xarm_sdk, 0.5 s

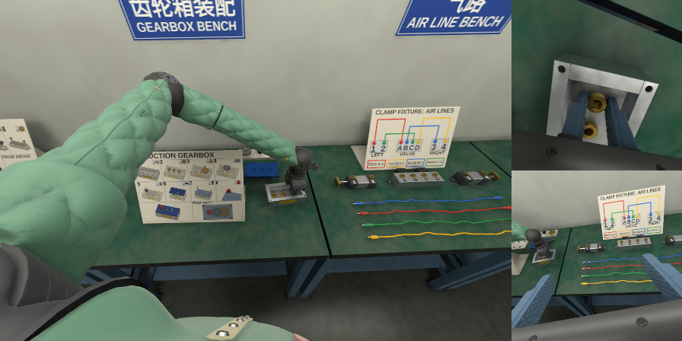R 420 -583 1372, 77 40 -50, 46 -89 1, 110. L 716 11 846, 0 0 -100, -91 -42 0, 23. Base. Head 16 47. Camera 137 17 1591, 65 19 -74, 28 -96 0
right.set_servo_cartesian([420.5, -582.8, 1372.3, 179.0, -60.1, 28.2])
right.set_gripper_position(850)
left.set_servo_cartesian([716.1, 11.3, 845.6, 179.9, 0.1, -65.1])
left.set_gripper_position(175)
base.move(0.0, 0.0, 0.0)
head.move(16.0, 47.0)

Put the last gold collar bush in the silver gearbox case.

right.set_servo_cartesian([420.5, -582.8, 1372.3, 178.9, -60.1, 28.4])
left.set_servo_cartesian([715.8, 11.0, 843.5, 179.9, 0.2, -65.6])
left.set_gripper_position(291)
head.move(15.9, 47.0)
